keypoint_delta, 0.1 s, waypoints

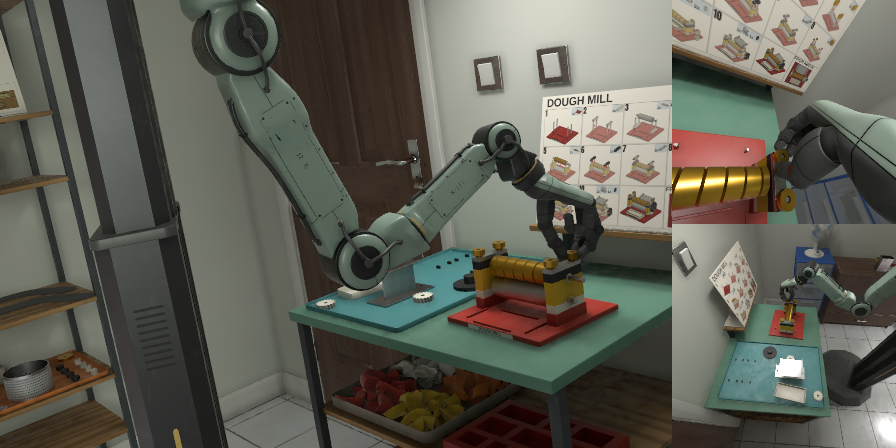R 390 392 1358, 0 100 0, 100 0 8, 14, tips 14 40 147, 31 72 149, 7 74 149, -13 49 71. Base. Camera 1300, -3 20 98, 99 16 0

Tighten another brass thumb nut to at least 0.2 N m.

R501500501513499502487500492t510532488i497485494m500483492r500500499 B500500499
